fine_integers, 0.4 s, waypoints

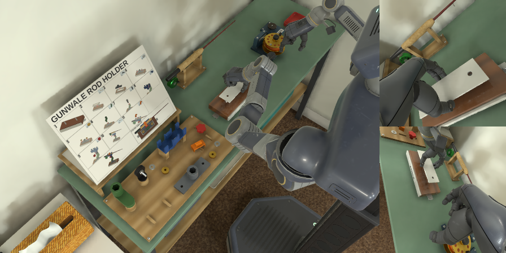R 404 -420 174, 0 0 -100, 71 70 0, 42, tips 15 8 125, 15 86 126, 6 43 75, -10 40 66, -21 39 60. L 504 -195 66, -1 -1 -100, -100 0 1, 48, tips 16 -16 124, 24 -79 125, 7 -79 125, -10 -43 56, -22 -42 50. Base. Camera 22 683 1252, 35 -42 -83, -77 -64 0
40361,-41985,17394,-12064,-28994,14,4217,1520,757,12462,1511,8619,12563,584,4327,7468,-994,4001,6603,-2136,3877,5966,50398,-19475,6568,22099,-22133,-27,4826,1648,-1584,12439,2406,-7920,12532,654,-7900,12499,-993,-4320,5580,-2187,-4195,5049,0,0,0

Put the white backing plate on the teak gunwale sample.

40351,-41932,17420,-12065,-28995,17,4208,1517,770,12458,1514,8640,12563,585,4329,7479,-983,4007,6628,-2109,3878,5948,50459,-19424,5576,22209,-22205,-4,3380,1778,-4195,11833,2269,-6573,12336,609,-6488,12128,-1024,-4258,5605,-2134,-4154,5079,-17,-1,1
